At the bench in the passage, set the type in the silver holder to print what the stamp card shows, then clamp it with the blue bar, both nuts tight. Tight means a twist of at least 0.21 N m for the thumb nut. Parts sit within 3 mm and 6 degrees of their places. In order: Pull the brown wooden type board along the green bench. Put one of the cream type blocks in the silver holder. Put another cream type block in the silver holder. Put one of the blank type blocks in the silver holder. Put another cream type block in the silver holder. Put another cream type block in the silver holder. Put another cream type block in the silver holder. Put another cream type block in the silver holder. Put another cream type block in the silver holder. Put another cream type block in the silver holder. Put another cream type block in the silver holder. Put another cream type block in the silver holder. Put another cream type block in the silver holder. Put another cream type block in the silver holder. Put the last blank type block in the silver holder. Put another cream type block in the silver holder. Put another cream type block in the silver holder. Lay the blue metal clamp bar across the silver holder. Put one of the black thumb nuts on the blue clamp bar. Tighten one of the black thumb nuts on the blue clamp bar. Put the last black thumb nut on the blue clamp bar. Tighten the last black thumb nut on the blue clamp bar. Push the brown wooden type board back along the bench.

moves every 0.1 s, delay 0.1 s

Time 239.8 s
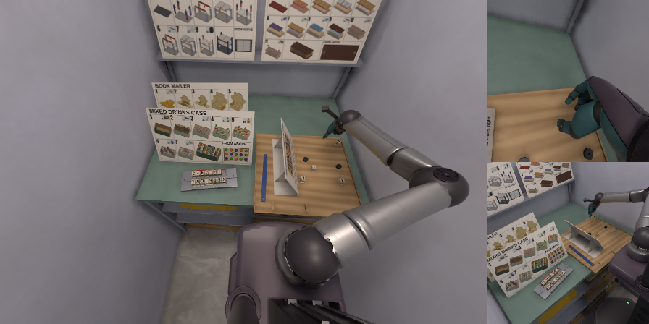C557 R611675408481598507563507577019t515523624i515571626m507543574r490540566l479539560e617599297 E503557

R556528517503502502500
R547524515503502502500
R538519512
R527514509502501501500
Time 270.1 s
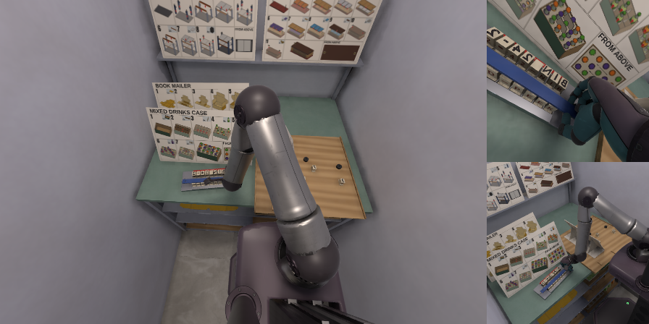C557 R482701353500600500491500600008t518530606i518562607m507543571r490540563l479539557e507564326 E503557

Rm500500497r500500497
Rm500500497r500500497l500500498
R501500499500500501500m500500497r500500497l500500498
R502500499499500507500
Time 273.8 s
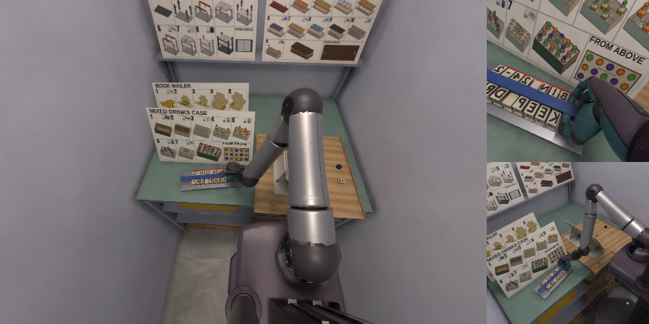C557 R478701359461592498488497599008t518531606i518562608m507545563r490543556l478542551e536574340 E503557

R500499499500500499500
hold
R500500499501499498500
R501500499
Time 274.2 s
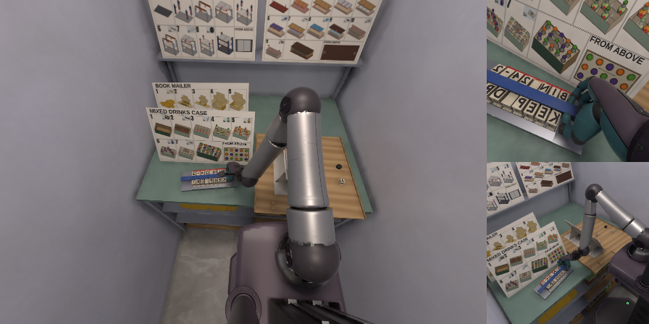C557 R478701359462593498488497599008t517531606i518562608m507545563r490543556l478542551e535574340 E503557

hold
R502499499500500499500
R502499499500500498500
R501500499
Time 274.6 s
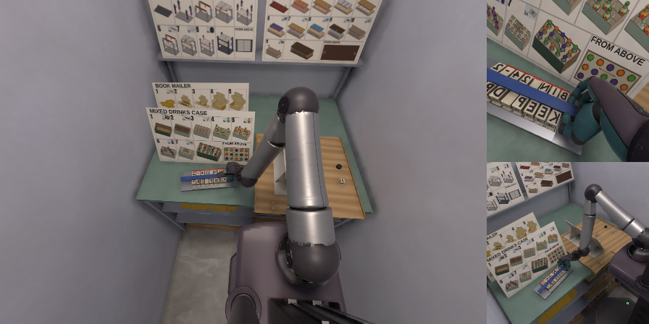C557 R478701359464593498488497599008t517531606i518562608m507545563r490543556l478542551e534573339 E503557

R500500499
hold
hold
R501497499500501502500
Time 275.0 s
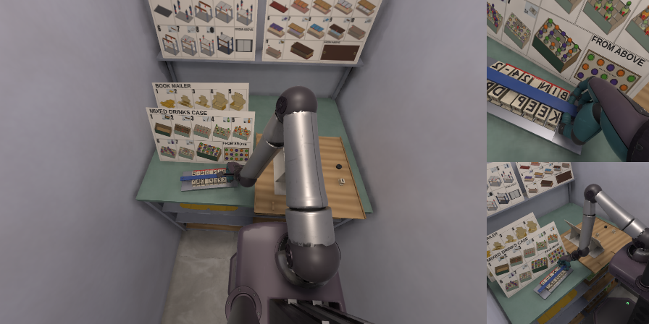C557 R478701359465594498488497599008t517531606i518562608m507545563r490543556l478542551e532573339 E503557

R501494499500502505500
R502492499500502507500
R502491499500502508500
R501494499499501507500
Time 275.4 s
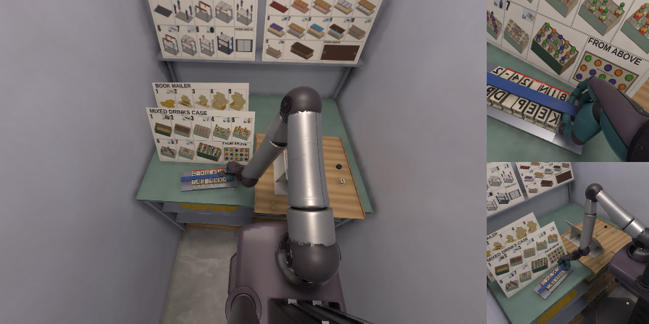C557 R478700359460592499490497599008t517531607i518562608m507545563r490543556l478542551e535573339 E503557

R501497499499500506500
R500502499500500505500
R501505499
R501506499500500502500
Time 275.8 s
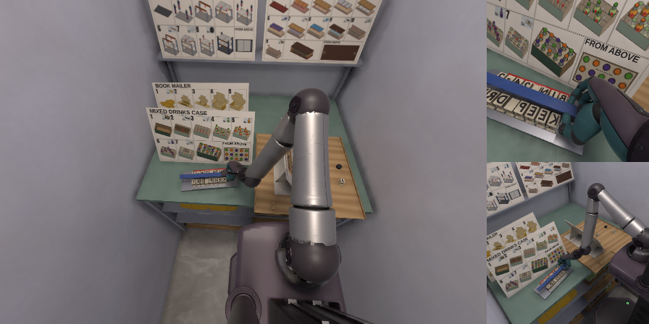C557 R477699359454589498490497599008t517531607i518562608m507545563r490543556l478542551e541575340 E503557

R501504500500499500500
R501503499500500498500
hold
R500499499500500497500
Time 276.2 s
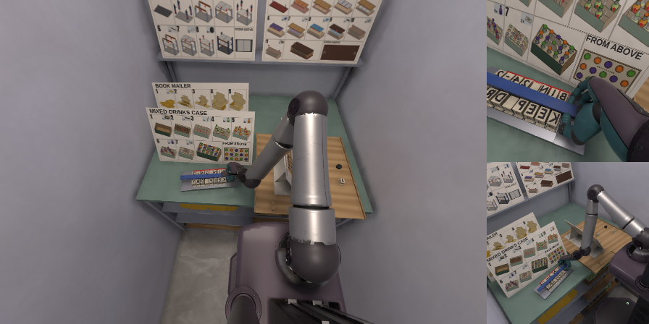C557 R478701359455589498490497599008t517531607i518562608m507545563r490543556l478542551e541577341 E503557

R501499499500499497500
R501498499500499496500
R501499499501499496500
R500498499501500497500
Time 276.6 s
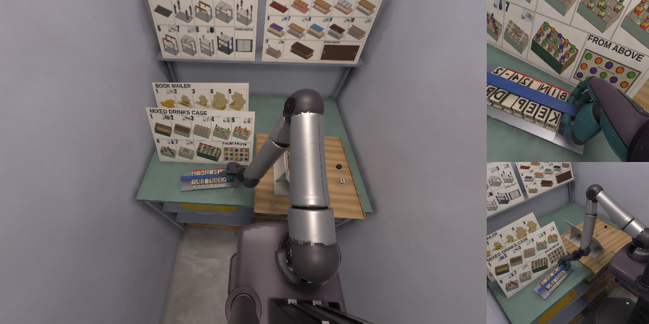C557 R478701359459591498490497599008t517531607i518562608m507545563r490543556l478542551e538576340 E503557

R500499499500501498500
R501499499500502499500
R501500499500502499500
R500500499500501499500
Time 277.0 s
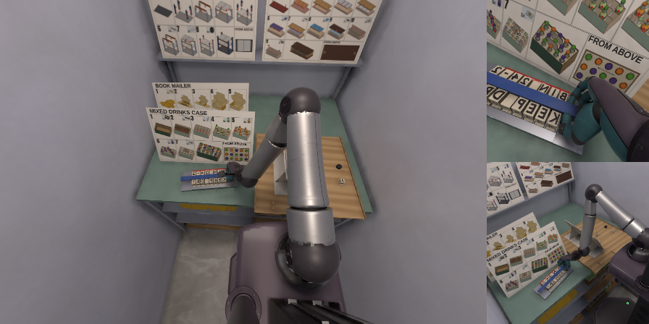C557 R478701359461592499491497600008t517531607i518562608m507545563r490543556l478542551e535574340 E503557

R499499499500499498500
R500499499
R501499499501498499500
R503500499501499499500
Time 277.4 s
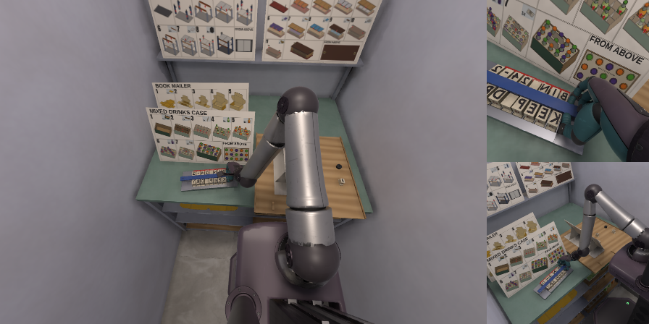C557 R477701359463593499490498599008t517531606i518562608m507545563r490543556l478542551e533573339 E503557

R503500499500500498500
R501500499500501498500
hold
R500499499500500499500
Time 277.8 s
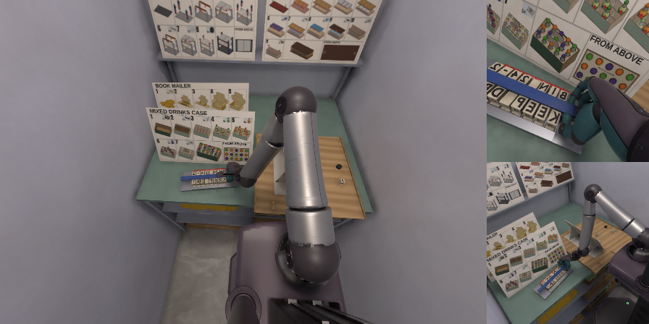C557 R478701359465594499490497599008t517531606i518562608m507545563r490543556l478542551e532573339 E503557

hold
hold
hold
R500497499500501503500
R499494499500502506500
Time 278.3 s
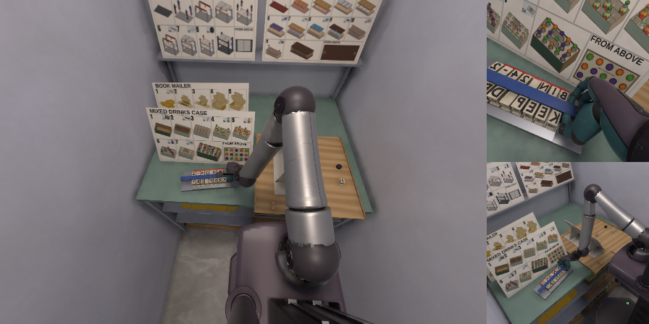C557 R478701359466594499490498599008t517531606i518562608m507545563r490543556l478542551e531572339 E503557

R500492499500502507500
R501491499500501507500
R501494499500500507500
R501497499500500506500
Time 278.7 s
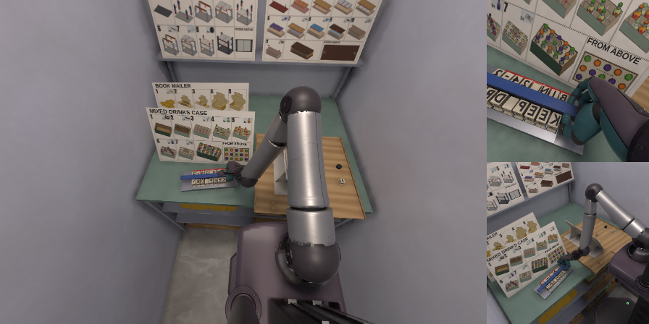C557 R477699359460591499492497600008t517531607i518562608m507545563r490543556l478542551e536573339 E503557

R501503499500500505500
R500505499
R501506499
R501504499
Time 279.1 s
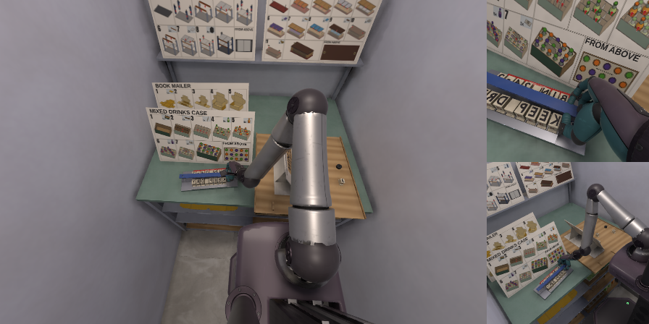C557 R477700359454589499492497600008t517531607i518562608m507545563r490543556l478542551e540576341 E503557

R501502499500500499500
R501501499500501498500
R500500499500500497500
R500499499500499497500
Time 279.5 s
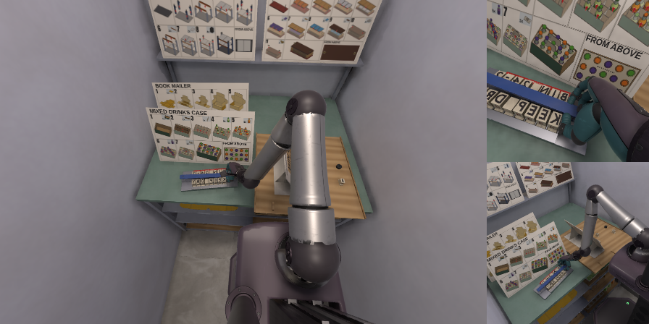C557 R477701359455589499492497600008t517531607i518562608m507545563r490543556l478542551e539577341 E503557

R501499499500499496500
R501498499501499496500
R501498499501500497500
R500498499500501498500
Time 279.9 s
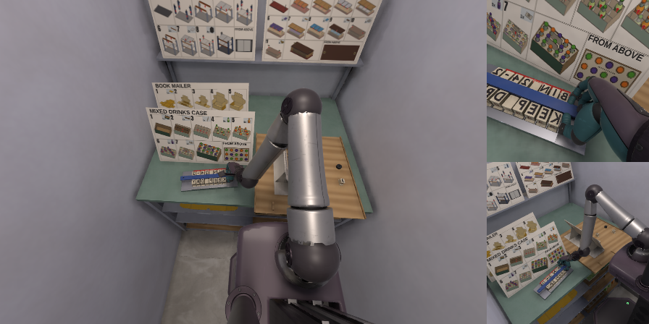C557 R477701359460591499491497600008t517531607i518562608m507545563r490543556l478542551e536575340 E503557

R501499499500502499500
R501499499500502499500
R500499499500501499500
R499499499500499499500
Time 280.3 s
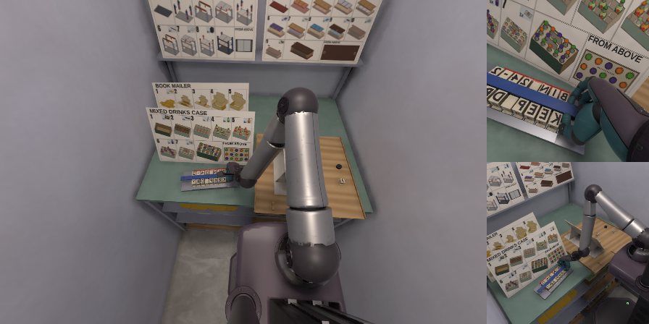C557 R477701359462592500493497600008t517531607i518562608m507545563r490543556l478542551e533574339 E503557

R500499499500498499500
hold
R503499499501499499500
R503500499501501498500
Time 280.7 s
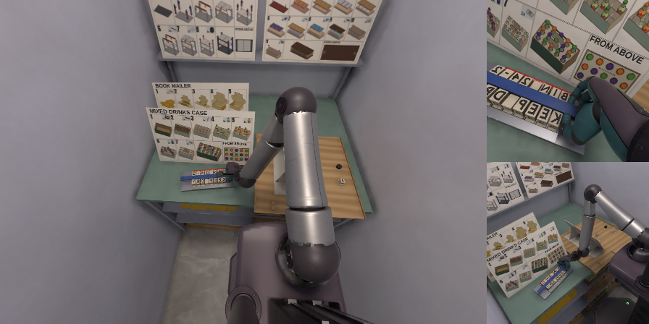C557 R477701359463593499491498600008t517531607i518562608m507545563r490543556l478542551e532573339 E503557

R501500499500501498500
R500500499500501498500
hold
R500499499
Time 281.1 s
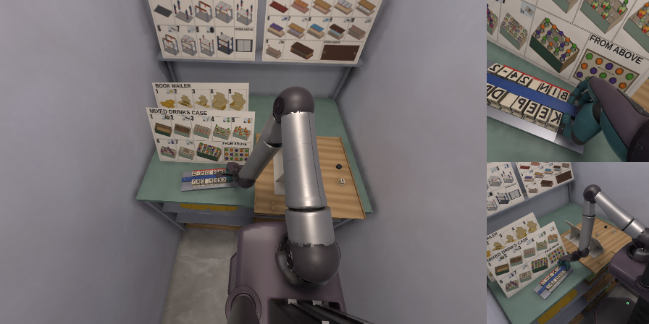C557 R477701359465594500492497600008t517531607i518562608m507545563r490543556l478542551e530573339 E503557

hold
hold
R500500499500500496500
R499501499501500492500
R499503499501500489500
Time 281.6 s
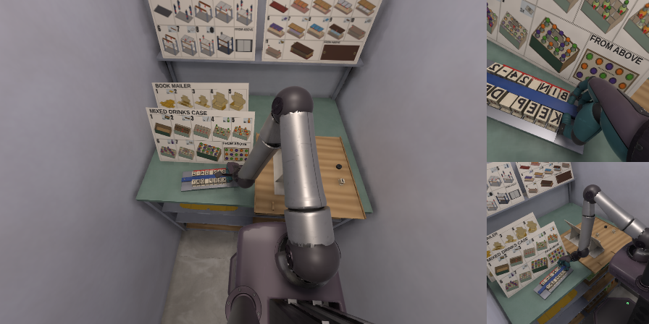C557 R477702359467594500492497600008t517531607i518562608m507545563r490543556l478542551e529572338 E503557

R499505499501500489500
R499506499501500490500
R499507499501500491500
R499507499500500493500
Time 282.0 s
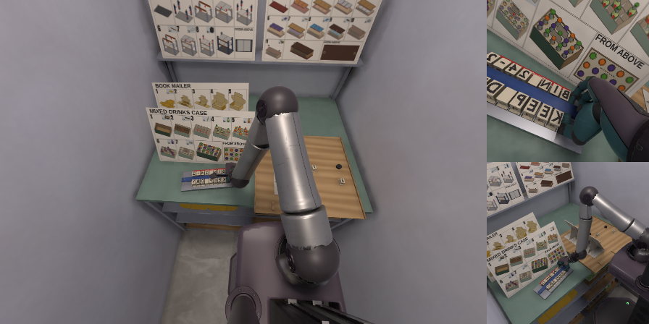C557 R478703359479598501492497600008t516531606i518562608m507545563r490543556l478542551e518570335 E503557

R499507499500500495500
R499504498
Rt502507497
hold
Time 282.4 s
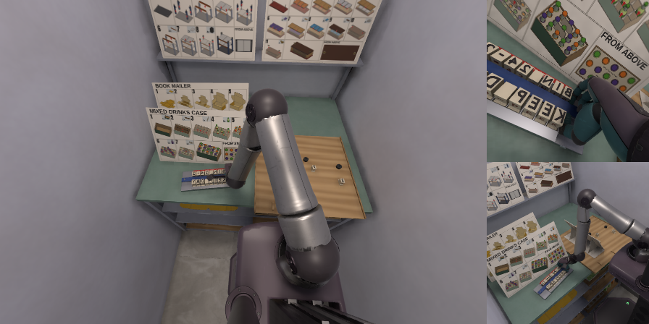C557 R478705359485599502492497600008t516531606i518562607m507545563r490543556l478542551e513571334 E503557

hold
R499502498t501504499i501495498
Rt499500500i500499500
Rt500498500i500502500
Rt500495501i500504500
Rt500493501i499506500m500499503r500499502l500499501
Rt501493502i499507501m500499506r500497503l501498505
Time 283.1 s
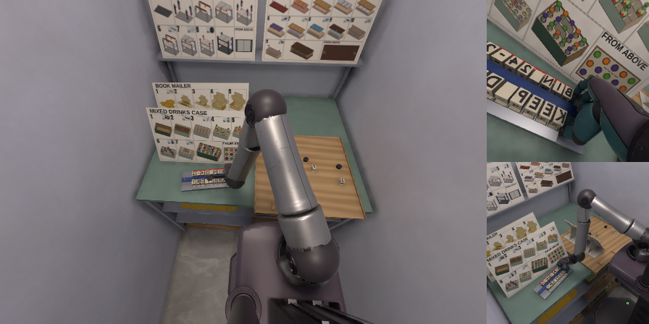C557 R477706359486599502492497600012t516529606i518565607m507545563r490543556l478542551e513571334 E503557

Rt502493501i499506501r500498506l500499504
Rm500500506r500499504l501498504
R501500498t502495501m500500505l501499504
R501496498t501499501i500500501m500499505r500500505l501499504
